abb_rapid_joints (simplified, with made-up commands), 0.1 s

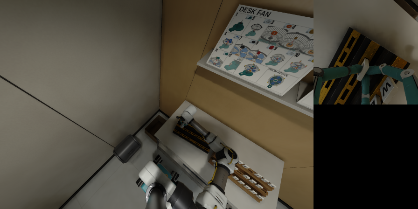R joints 74 7 -86 93 74 -92 76, 523 131 113, -1 1 -100, 99 15 0, 3, tips 0 -13 198, 4 2 197, -4 2 197. Torso joints 434. Base. Camera 36 44 1127, 41 37 -83, 67 -74 0
MoveAbsJ [74.3,7.1,-86.2,93.1,74.2,-92.0,76.2], v10, fine, tool0;
g_MoveTo 2.7;
Set_thumb [0.0,-13.3,198.1];
Set_index [4.5,2.3,196.5];
Set_middle [-4.4,2.3,197.1];
Set_torso [433.9];
Set_base [0.0,0.0,0.0];

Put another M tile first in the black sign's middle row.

MoveAbsJ [73.8,7.1,-86.5,92.8,73.8,-91.6,76.0], v30, fine, tool0;
g_MoveTo 33.6;
Set_thumb [0.0,18.6,184.6];
Set_index [-7.8,-22.3,185.5];
Set_middle [12.5,-23.3,183.9];
Set_base [0.0,-0.1,0.0];
